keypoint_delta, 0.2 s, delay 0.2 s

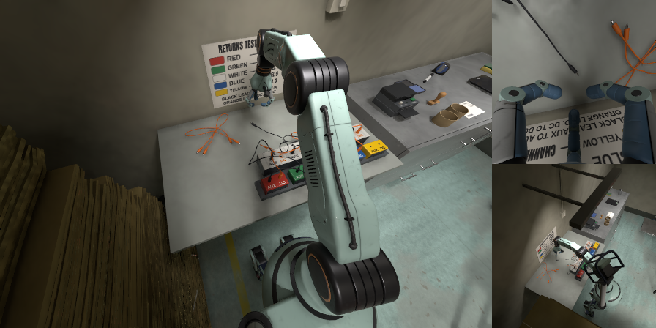R 52 506 654, -10 99 0, -94 -10 34, 40, tips 0 -28 132, 24 14 133, -25 14 133. Base. Camera 1503, 0 85 53, 100 0 0

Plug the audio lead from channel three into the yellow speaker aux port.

R479560505530497505518508499t500500500i500500500m500500500 B500500500
